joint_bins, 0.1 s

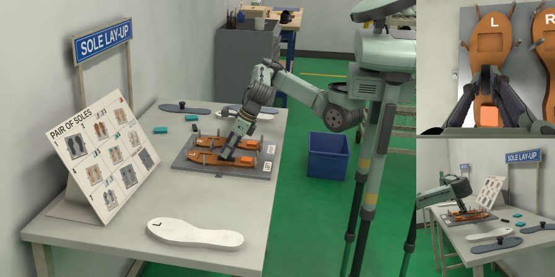R joints 37 103 -75 132 85 -90 -83, 615 198 55, 41 8 -91, 2 -100 -8, 17. Torso joints 595. Base. Camera 353 1550 712, 22 -89 -40, -97 -24 1

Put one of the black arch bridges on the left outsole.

126 130 126 126 129 126 127 17 128 128 128 128
